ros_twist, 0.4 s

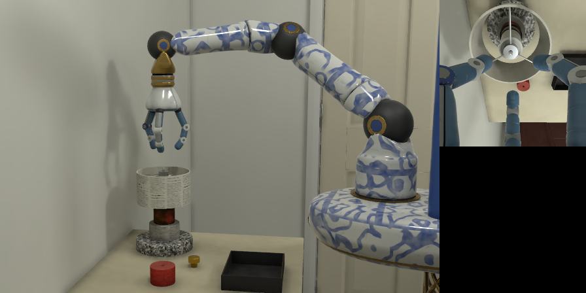R 609 58 277, -1 0 -100, -95 31 1, 56, tips 0 -36 147, 31 18 147, -31 18 147. Base. Camera -10 1356 489, 33 -93 -15, -94 -34 0

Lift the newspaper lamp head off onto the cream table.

twist: {linear: {x: 0.009, y: -0.008, z: -0.056}, angular: {x: 0.00, y: 0.00, z: 0.00}}
gripper: {position: 0.056}
thumb: {thumb_x: 0.000, thumb_y: 0.000, thumb_z: 0.000}
index: {index_x: 0.000, index_y: 0.000, index_z: 0.000}
middle: {middle_x: 0.000, middle_y: 0.000, middle_z: 0.000}
cmd_vel: {linear: {x: 0.000, y: 0.000}, angular: {z: 0.000}}
